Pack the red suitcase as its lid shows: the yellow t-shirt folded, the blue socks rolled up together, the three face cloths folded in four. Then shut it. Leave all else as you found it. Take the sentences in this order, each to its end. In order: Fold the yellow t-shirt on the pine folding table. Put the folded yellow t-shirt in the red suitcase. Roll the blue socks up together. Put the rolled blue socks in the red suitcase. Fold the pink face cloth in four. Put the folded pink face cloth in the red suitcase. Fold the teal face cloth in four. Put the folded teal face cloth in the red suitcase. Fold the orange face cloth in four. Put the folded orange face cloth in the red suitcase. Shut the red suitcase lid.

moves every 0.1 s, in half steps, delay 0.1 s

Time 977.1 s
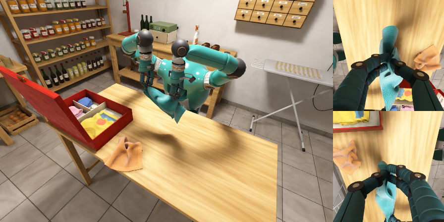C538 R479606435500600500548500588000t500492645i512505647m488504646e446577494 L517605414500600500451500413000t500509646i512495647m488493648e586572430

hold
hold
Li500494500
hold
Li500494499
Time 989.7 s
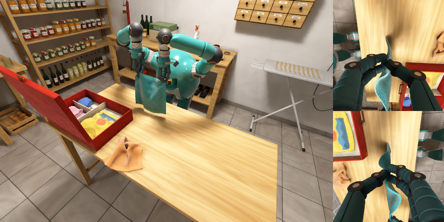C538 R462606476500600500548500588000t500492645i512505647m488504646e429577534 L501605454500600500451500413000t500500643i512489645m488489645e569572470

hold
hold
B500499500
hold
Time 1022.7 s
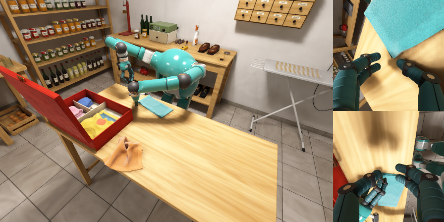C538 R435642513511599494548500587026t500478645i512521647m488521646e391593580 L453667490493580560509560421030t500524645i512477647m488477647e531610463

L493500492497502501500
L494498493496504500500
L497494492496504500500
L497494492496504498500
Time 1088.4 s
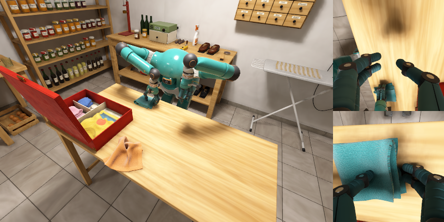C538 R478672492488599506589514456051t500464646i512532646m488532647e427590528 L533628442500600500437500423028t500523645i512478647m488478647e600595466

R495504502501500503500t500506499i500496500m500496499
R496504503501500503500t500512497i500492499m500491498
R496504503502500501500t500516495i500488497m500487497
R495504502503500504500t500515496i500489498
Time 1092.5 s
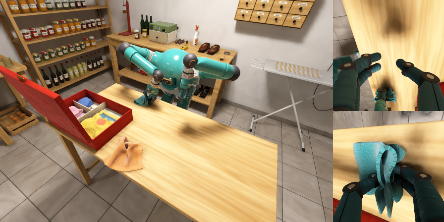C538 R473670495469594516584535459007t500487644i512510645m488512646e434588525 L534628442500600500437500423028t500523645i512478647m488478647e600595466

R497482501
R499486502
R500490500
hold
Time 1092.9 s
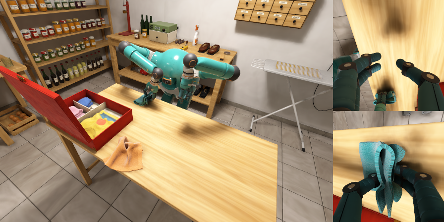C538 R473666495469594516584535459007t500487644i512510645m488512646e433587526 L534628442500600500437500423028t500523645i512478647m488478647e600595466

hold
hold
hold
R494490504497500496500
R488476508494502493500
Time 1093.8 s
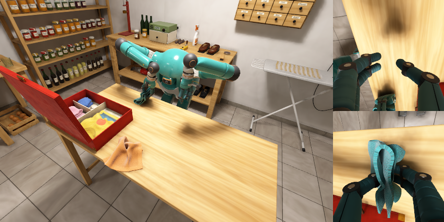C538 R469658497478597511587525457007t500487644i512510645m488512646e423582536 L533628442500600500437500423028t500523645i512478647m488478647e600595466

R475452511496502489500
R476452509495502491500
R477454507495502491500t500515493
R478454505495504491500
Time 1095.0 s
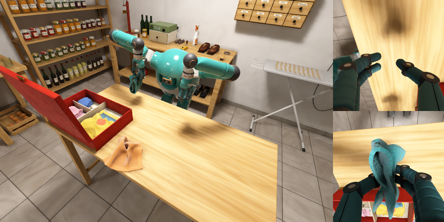C538 R455629499492600502587508451006t500488644i512510645m488512646e411575554 L534628442500600500437500423028t500523645i512478647m488478647e600595466

R484462492496502498500
R487474494498502499500
R495488497
hold
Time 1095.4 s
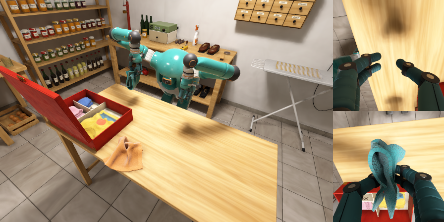C538 R451620498493600498586505449006t500488643i512510645m488512646e410574557 L534628442500600500437500423028t500523645i512478647m488478647e600595466

hold
R500500500
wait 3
B504498500
B514491500
B527483500
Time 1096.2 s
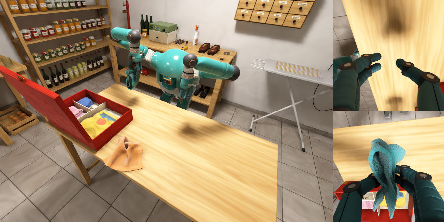C538 R451620498492600498586506449006t500488643i512510645m488512646e410574557 L533628442500600500437500423028t500523645i512478647m488478647e599595466

B539475499
B546471499
B548469499
B545471499
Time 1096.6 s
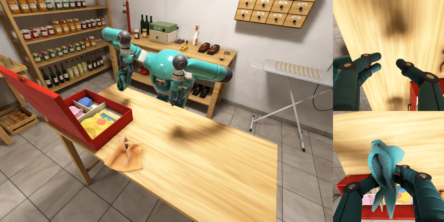C538 R435620489493600498586506449006t500488643i512510645m488512646e394574548 L517628434500600500437500423028t500523645i512478647m488478647e584595457

B537476500
B526484500
B513492500
hold
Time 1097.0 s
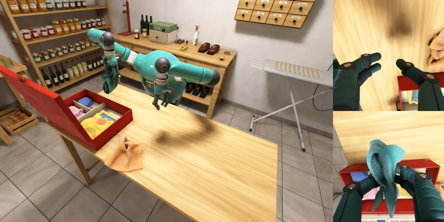C538 R417621480493600499586505449006t500488643i512510645m488512646e377574539 L499629424500600501436501423028t500523645i512478647m488478647e566595448

hold
hold
hold
hold
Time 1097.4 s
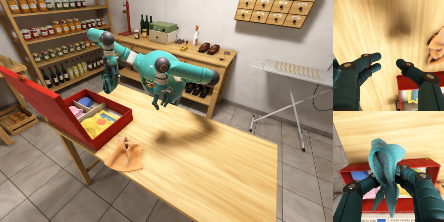C538 R417620480493600498586506449006t500488643i512510645m488512646e376574539 L500628424500600500436500423028t500523645i512478647m488478647e566595448

hold
hold
hold
hold
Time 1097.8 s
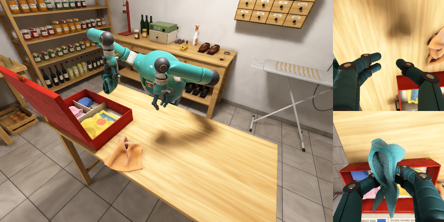C538 R417620480493600498586506449006t500488643i512510645m488512646e376574539 L499628424500600500436500423028t500523645i512478647m488478647e566595448

R487498490497500501500
R473494477496500503500
R461492466494502504500
R452494460491502505500
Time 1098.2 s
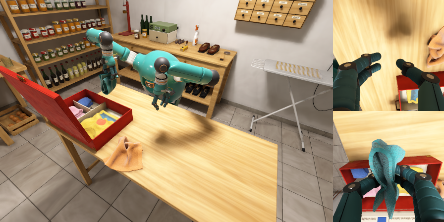C538 R414620477492600497586506449006t500488643i512510645m488512646e376575539 L499628424500600500436500423028t500523645i512478647m488478647e566595448

R446494459491502505500
R445494461491502505500e498502499
R447496462491502505500
R446496464491500505500
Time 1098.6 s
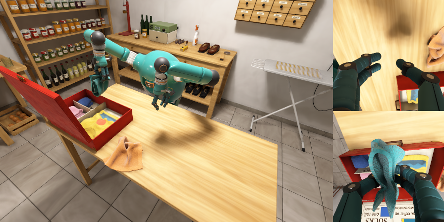C538 R403618469489599492585505447006t500488643i512510645m488512646e375576538 L499628424500600500436500423028t500523645i512478647m488478647e566595448

R445498466491500505500
R444498468490502507500
R444498469490502507500
R445498470493502506500
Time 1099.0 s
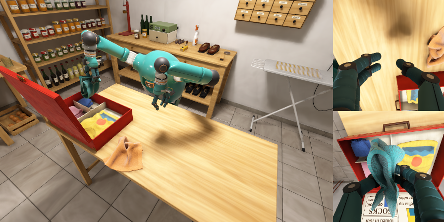C538 R391618461485598486584505446006t500488643i512510645m488512646e374578537 L499628424500600500436500423028t500523645i512478647m488478647e566595448

R445500472495502506500e500504496
R444502474497502507500e503502493
R441504475498502508500
R440506477498502508500
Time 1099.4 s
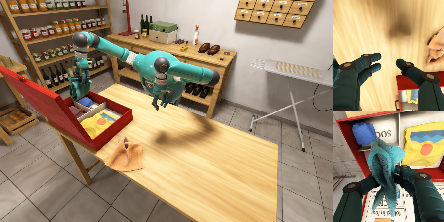C538 R379618455481597482583507445006t500488644i512510645m488512646e374580536 L499628424500600500436500423028t500523645i512478647m488478647e566595448

R439508480498502510500
R438508482498502510500
R437510484497502507500
R439510485497502507500
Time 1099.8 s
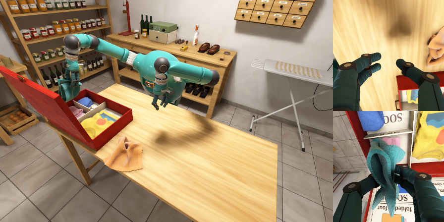C538 R366619451474595482582511444006t500488644i512510645m488512646e374582533 L499628424500600500436500423028t500523645i512478647m488478647e566595448

R448510489499502506500
R464506492500500504500
R482504496498500504500
hold
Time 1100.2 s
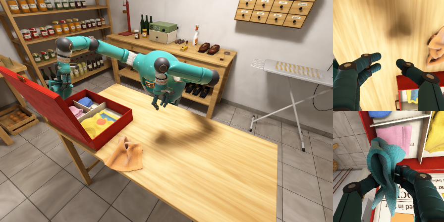C538 R354621448471594482581514443006t500488644i512509645m488512646e373585531 L499628424500600500436500423028t500523645i512478647m488478647e566595448

hold
hold
hold
hold
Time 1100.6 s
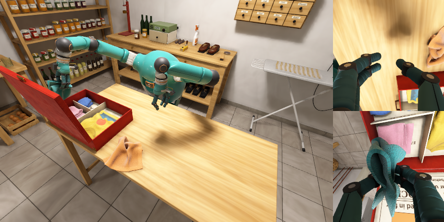C538 R354621448470593481581514443006t500488644i512509645m488512646e373585532 L499628424500600500436500423028t500523645i512478647m488478647e566595448

hold
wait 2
R496506498502500501500
R493514497506502501500
R488522497508502502500
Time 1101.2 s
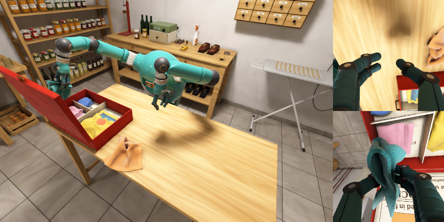C538 R353622448470593482581515443006t500488644i512509645m488512646e373585531 L499628424500600500436500423028t500523645i512478647m488478647e565595448

R486526496508502502500e509504485
R484528497508502502500
R486524496508502502500
R486526498508502502500
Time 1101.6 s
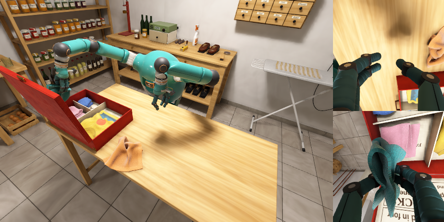C538 R350628447469594488580519443006t500488644i512509645m488512646e375587528 L499628424500600500436500423028t500523645i512478647m488478647e565595448

R487526499508502502500
R487528500509502500500
R486528502511500501500
R486526502511500501500
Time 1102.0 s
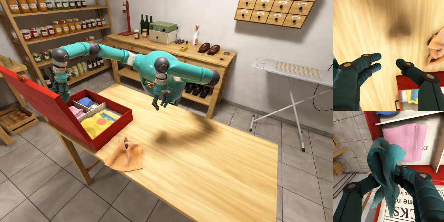C538 R348634447468595495579523444006t500487644i512509645m488512646e376590524 L499628424500600500436500423028t500523645i512478647m488478647e565595448

R487526505510502498500
R489528504510502498500
R490528502509500500500
R494528499508500502500
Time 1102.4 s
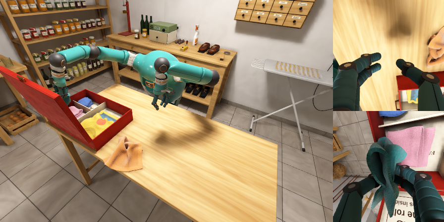C538 R345640448469595502579527445006t500487644i512509645m488512646e377594520 L499628424500600500436500423028t500523645i512478647m488478647e565595448

R496528498507500503500
R502530496507502503500
R507528494505502503500
R512526492505500504500
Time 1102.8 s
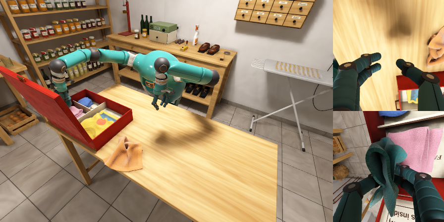C538 R345646448468594508578531446006t500487644i512509645m488511646e379598517 L499628424500600500436500423028t500523645i512478647m488478647e565595448

R514524489505500504500
R517524488504500502500
R518522489503500499500
R518522489
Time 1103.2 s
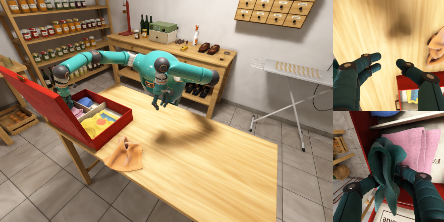C538 R348652446466593510578534447006t500487644i512509645m488511645e381601513 L499628424500600500436500423028t500523645i512478647m488478647e565595448

R518522489503500499500
R518522489
R519520487501500498500
R518520486500500496500
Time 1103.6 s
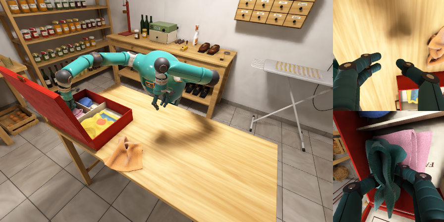C538 R352656443467594512578534448006t500487644i512509645m488511645e384604510 L499628424500600500436500423028t500523645i512478647m488478647e565595448

R518518489
R515516492501500498500
R510510493
R506506496
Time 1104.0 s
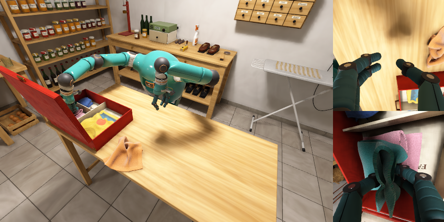C538 R355660441469594512579533448006t500487644i512509645m488511645e386606508 L499628424500600500436500423028t500523645i512478647m488478647e565595448

hold
hold
hold
hold
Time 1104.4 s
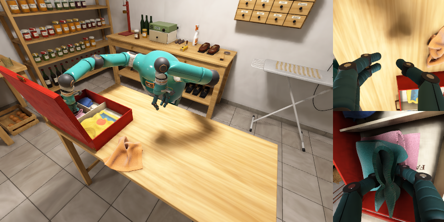C538 R356660441469594512579533448006t500487644i512509645m488511645e386606508 L499628424500600500436500423028t500523645i512478647m488478647e565595448

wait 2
R500500500499500497500
R500498500498500495500e499492506
R500498500496500494500
R500498500494498493500
R500500500495498491500
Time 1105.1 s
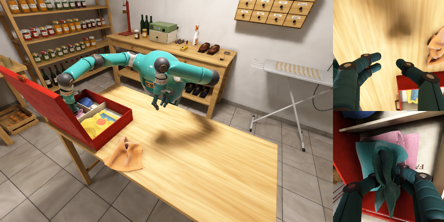C538 R356660441472595510580529447006t500487644i512509645m488511645e385605509 L499628424500600500436500423028t500523645i512478647m488478647e566595448

R497500501495500491500
R500500500495500491500
R500500500495498491500
R500498500495498491500
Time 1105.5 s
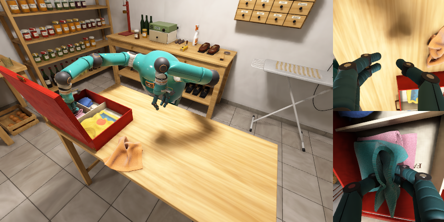C538 R356660441477597507581523446006t500487644i512509645m488512646e383605510 L499628424500600500436500423028t500523645i512478647m488478647e565595448

R500498500495500491500
R500498500494500493500
R500500500494498493500
R500500500495498491500
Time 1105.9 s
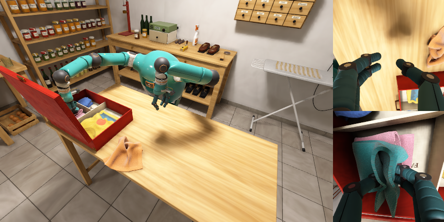C538 R356659441483599503583516446006t500488644i512510645m488512646e381605512 L499628424500600500436500423028t500523645i512478647m488478647e566595448

R500500500495500491500
R497500501495500491500
R497498501493500490500
R500498500493498490500
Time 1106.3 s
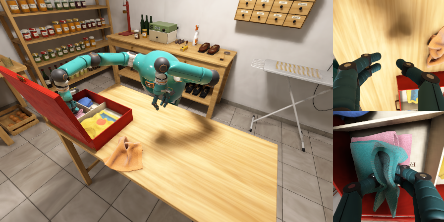C538 R356659441489599499584509446006t500488644i512510645m488512646e378605514 L499628424500600500436500423028t500523645i512478647m488478647e566595448

R500498500494498493500
R500500500494500493500
R500500500495500491500
R500500500495498491500
